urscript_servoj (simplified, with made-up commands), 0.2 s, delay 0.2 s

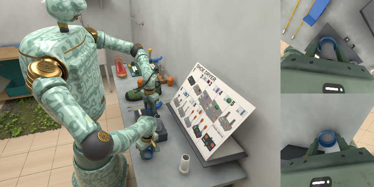R joints 63 40 -98 95 -140 78 -94, 402 -197 18, 0 1 -100, -70 -71 0, 57. L joints 70 24 -95 98 95 -96 -26, 406 80 94, 0 1 -100, 75 -66 -1, 57. Torso joints 411. Base. Camera 443 -743 772, -9 82 -57, 100 8 -5
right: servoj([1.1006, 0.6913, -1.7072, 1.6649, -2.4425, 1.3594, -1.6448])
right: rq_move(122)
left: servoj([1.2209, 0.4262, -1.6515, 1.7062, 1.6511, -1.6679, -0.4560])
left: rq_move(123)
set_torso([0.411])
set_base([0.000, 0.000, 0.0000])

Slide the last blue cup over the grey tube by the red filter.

right: servoj([1.2549, 0.7663, -1.6966, 1.8525, -2.3961, 1.5165, -1.6495])
right: rq_move(141)
left: servoj([1.2251, 0.4282, -1.6519, 1.7120, 1.6550, -1.6706, -0.4518])
left: rq_move(82)
